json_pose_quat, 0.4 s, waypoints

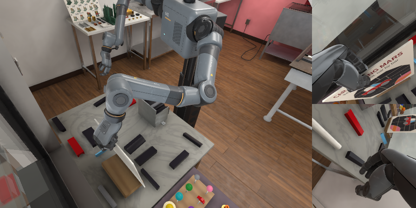R 489 -255 159, 53 -20 -82, 1 97 -23, 27, tips 17 25 123, 26 69 125, 6 69 125, -13 40 67. L 617 412 299, -29 -7 -95, -92 -25 30, 0, tips 17 -38 123, 24 -52 125, 6 -53 124, -13 -42 57. Base. Camera 681 800 854, -38 -62 -69, -88 47 6
{"right": {"position": [0.489, -0.255, 0.159], "rotation": [0.276, -0.027, 0.954, -0.114], "gripper": 0.027, "thumb": [0.017, 0.025, 0.123], "index": [0.026, 0.069, 0.125], "middle": [0.006, 0.069, 0.125], "ring": [-0.013, 0.040, 0.067]}, "left": {"position": [0.617, 0.412, 0.299], "rotation": [0.119, 0.785, -0.600, -0.096], "gripper": 0.000, "thumb": [0.017, -0.038, 0.123], "index": [0.024, -0.052, 0.125], "middle": [0.006, -0.053, 0.124], "ring": [-0.013, -0.042, 0.057]}, "base": [0.000, 0.000, 0.000]}

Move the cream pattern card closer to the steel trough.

{"right": {"position": [0.489, -0.255, 0.158], "gripper": 0.028, "thumb": [0.017, 0.024, 0.123], "index": [0.025, 0.069, 0.125]}, "left": {"position": [0.610, 0.409, 0.321], "rotation": [0.121, 0.785, -0.600, -0.097], "thumb": [0.020, -0.064, 0.111], "index": [0.023, -0.036, 0.118], "middle": [0.006, -0.041, 0.117]}}
